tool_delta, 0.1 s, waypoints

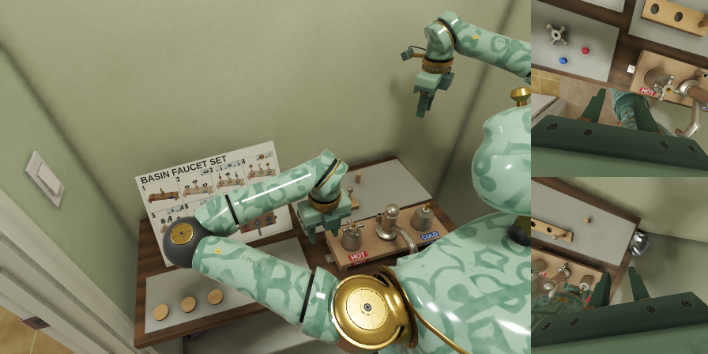R 389 535 771, 1 100 0, 65 -1 76, 32. L 73 656 457, 1 100 0, 96 -1 29, 48. Base. Camera 1675, -7 70 71, 99 10 0

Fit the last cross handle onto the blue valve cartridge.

R500501500500500499500 L526436522501500493500 B500500500
